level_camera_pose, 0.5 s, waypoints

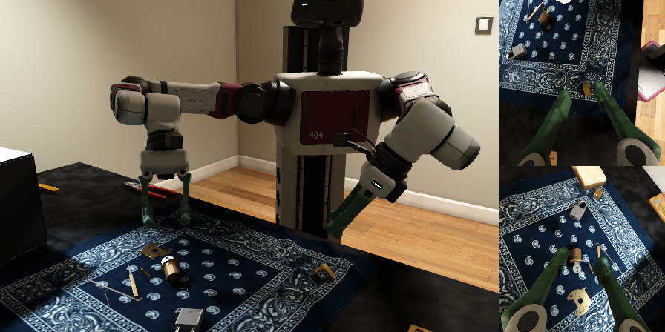R -149 316 695, 10 79 -61, -99 0 -16, 46. L 149 314 669, -53 84 16, 29 0 96, 38. Camera 427, 0 30 95, 100 1 0
R463579424510579439401500484046 L537578417447584516529500596038

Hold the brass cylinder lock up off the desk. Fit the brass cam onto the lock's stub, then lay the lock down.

R463589424510579439401500484046 L537589417447584516529500596038
